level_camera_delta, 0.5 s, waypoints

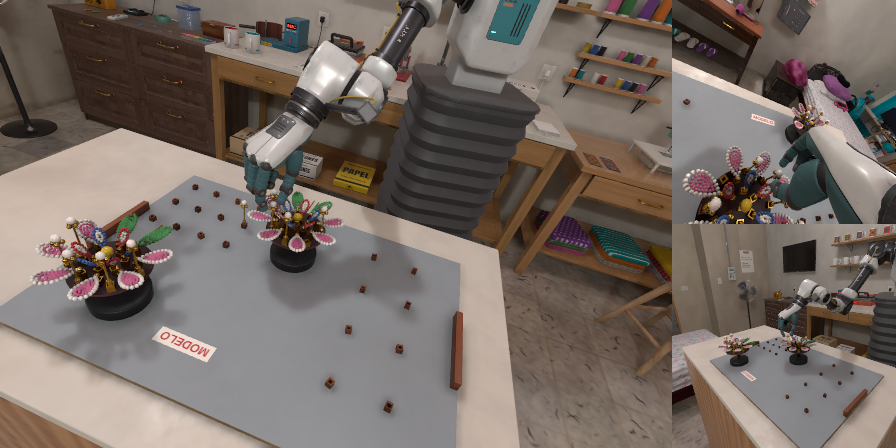R -52 326 470, -3 100 -4, -68 -5 -73, 10, tips 15 29 125, 15 65 126, 7 44 74, -10 41 65, -21 39 59. Base. Camera 475, 10 60 79, 99 -16 0

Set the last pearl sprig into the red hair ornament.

R469488542500499500501t500500500i500500500m500500500r500500500l500500500 B500500500
